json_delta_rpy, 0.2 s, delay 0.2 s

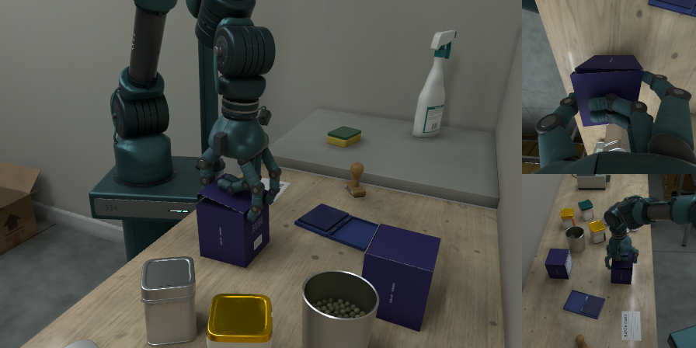R 457 303 114, -3 -6 -100, 39 92 -7, 18, tips 0 -55 145, 35 53 147, 12 -18 116, -12 -19 117, -35 53 147. Camera 1151 380 462, -91 -4 -40, -6 100 2

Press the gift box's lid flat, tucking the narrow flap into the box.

{"arm": {"position": {"x": 2.7, "y": 5.2, "z": 0.0}, "grip": 0.12}}
